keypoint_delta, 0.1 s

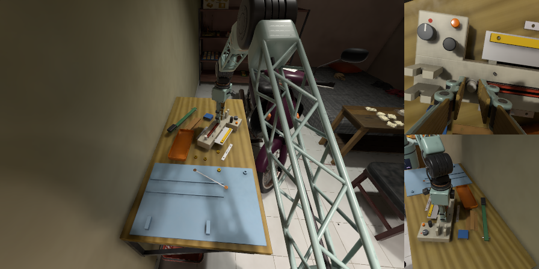R 120 668 895, 0 100 0, -49 0 -87, 26. Camera 760, 0 68 74, 100 0 0

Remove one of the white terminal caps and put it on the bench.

R500502500500501500500501500
